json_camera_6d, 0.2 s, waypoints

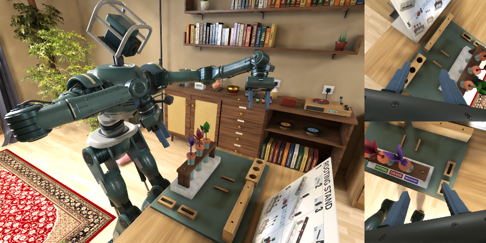R -58 64 742, 44 82 36, 1 40 -92, 60. L 318 -64 855, -9 98 -17, -99 -7 11, 54. Base. Camera 616, 2 -92 -40
{"right": {"position": [-0.058, 0.064, 0.742], "rotation": [0.898, -0.409, -0.165, 0.013, 0.399, -0.917], "gripper": 0.060}, "left": {"position": [0.318, -0.064, 0.855], "rotation": [-0.097, -0.174, -0.980, -0.991, -0.071, 0.110], "gripper": 0.054}, "base": [0.000, 0.000, 0.000]}

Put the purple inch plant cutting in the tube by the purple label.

{"done": true}
